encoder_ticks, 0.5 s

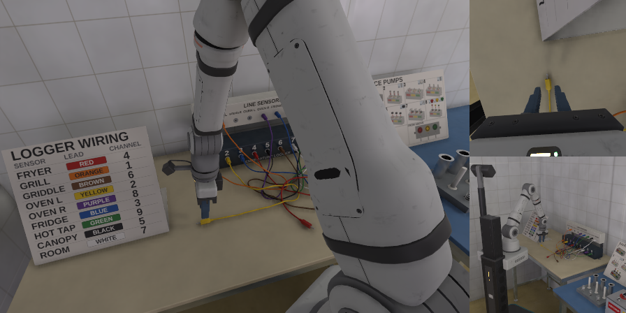R joints 5 32 124 19 23 -86, 499 -6 59, 5 12 -99, 90 -44 -1, 27. Torso joints 561. Base. Camera 70 199 568, 65 -49 -58, -63 -78 -5
2099,2407,3460,2265,2308,1073,27,561,0,0,2048

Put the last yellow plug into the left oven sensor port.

2097,2411,3461,2266,2303,1074,27,561,0,0,2048
